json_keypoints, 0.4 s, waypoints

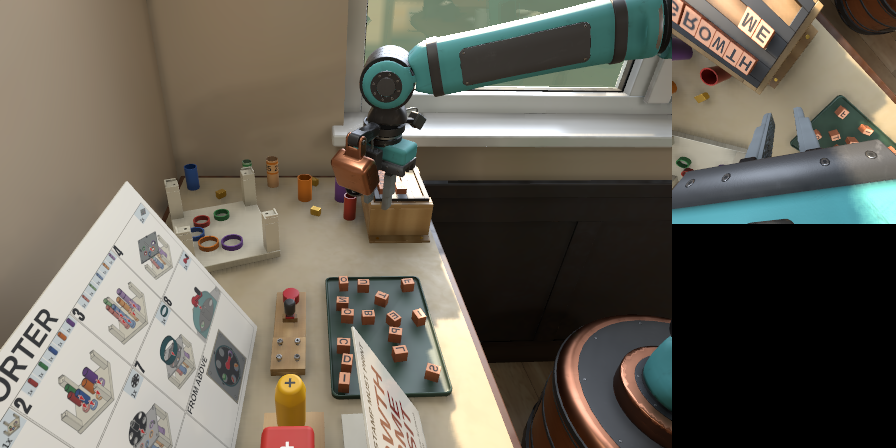R 733 -160 118, 0 -1 -100, -77 63 0, 27. Camera 871 588 572, -7 -82 -56, -100 6 3
{"arm": {"points": [733.0, -159.3, 237.7, 750.7, -175.1, 117.8, 714.5, -145.4, 117.7]}}

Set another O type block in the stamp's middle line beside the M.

{"arm": {"points": [795.1, -62.8, 186.6, 798.6, -85.9, 66.6, 791.3, -39.7, 66.6]}}
